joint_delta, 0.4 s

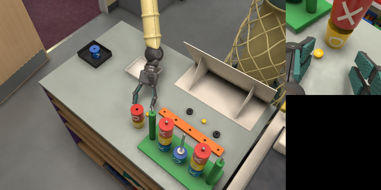R joints 95 52 39 93 -19 20 -54, 861 -401 53, 76 20 -61, 25 -97 0, 70. Torso joints 819. Camera 1402 -38 1045, -48 -32 -82, -52 85 -3

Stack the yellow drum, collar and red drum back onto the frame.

R456452544412514463503500
